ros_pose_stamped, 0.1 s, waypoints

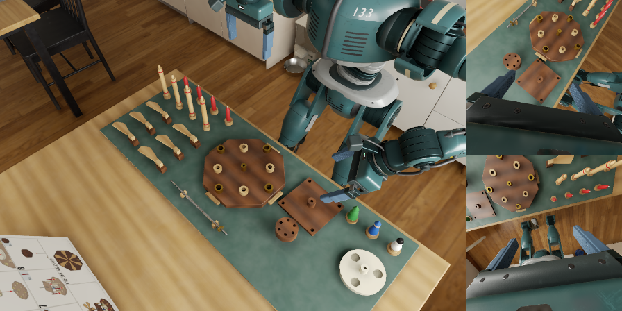R 334 -112 313, 0 0 -100, 0 -100 0, 110. L 415 237 165, 25 -56 -79, -91 -42 2, 110. Base. Camera 864 421 833, -39 -46 -79, -72 69 -5
right_pose: {position: {x: 0.3341, y: -0.1123, z: 0.3134}, orientation: {x: -1.000, y: 0.000, z: 0.000, w: 0.000}}
right_gripper: {position: 0.1100}
left_pose: {position: {x: 0.4148, y: 0.2366, z: 0.1646}, orientation: {x: 0.798, y: -0.508, z: 0.270, w: 0.182}}
left_gripper: {position: 0.1100}
base: {forward: 0.0000, left: 0.0000, turn_left: 0.000}

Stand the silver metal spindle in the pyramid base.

right_pose: {position: {x: 0.3390, y: -0.1107, z: 0.3094}, orientation: {x: -1.000, y: 0.000, z: 0.000, w: 0.000}}
right_gripper: {position: 0.0700}
left_pose: {position: {x: 0.4151, y: 0.2367, z: 0.1648}, orientation: {x: 0.796, y: -0.510, z: 0.273, w: 0.179}}
base: {forward: -0.0003, left: -0.0003, turn_left: 0.000}
